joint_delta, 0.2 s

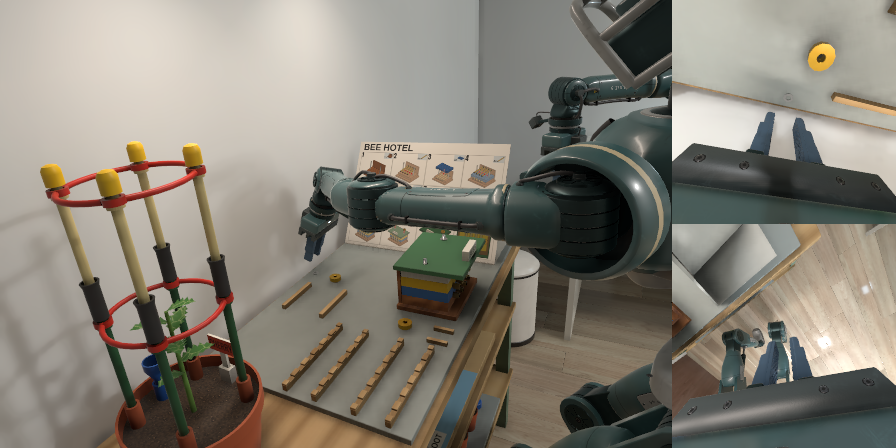R joints 118 63 -102 131 -72 91 65, 329 -228 194, 0 1 -100, 3 -100 -1, 18. L joints 87 24 -96 47 -103 69 -128, 689 266 69, 32 15 -94, -41 91 1, 27. Torso joints 302. Base. Camera -236 798 566, 77 -51 -37, -58 -80 -11

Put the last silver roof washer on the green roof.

L494498499496498494500500 B500500500
